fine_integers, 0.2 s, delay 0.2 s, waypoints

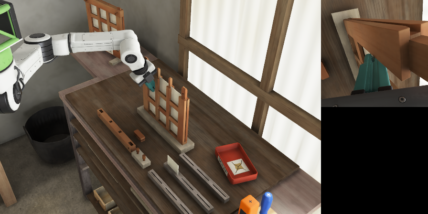R 915 -140 1041, 38 -18 -91, 83 -37 42, 4. Base. Camera -140 -813 1980, 66 39 -64, 51 -86 0
91550,-14003,104103,23107,15036,3237,397,0,0,0

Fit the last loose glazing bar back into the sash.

91605,-14017,103919,23197,15106,3242,1999,-12,11,2
